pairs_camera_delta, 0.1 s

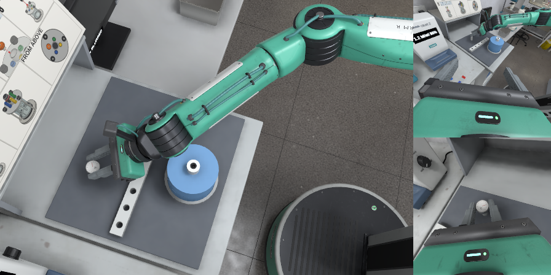R -246 63 860, -83 33 45, -19 -92 33, 31. L -18 400 534, -28 -67 69, 96 -23 16, 110. Camera 909, 7 -35 -93

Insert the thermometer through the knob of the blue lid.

R: position x=+0 y=-3 z=-5 rotation rx=+0.0 ry=-0.1 rz=+0.0 grip=-4 | L: position x=+0 y=+0 z=+0 rotation rx=+0.0 ry=-0.1 rz=+0.0
